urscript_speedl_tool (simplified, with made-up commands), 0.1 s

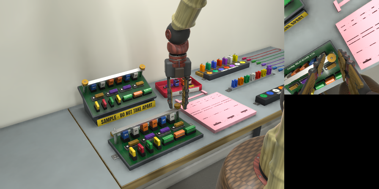R 110 495 875, 0 100 0, 100 0 2, 39. Base. Camera 589, -3 46 89, 100 6 0

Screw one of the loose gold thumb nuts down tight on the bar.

speedl(in_tool([0.000, 0.000, 0.000, 0.00, 0.00, 0.00]), a=5)
rq_move(180)
set_base([0.000, 0.000, 0.00])
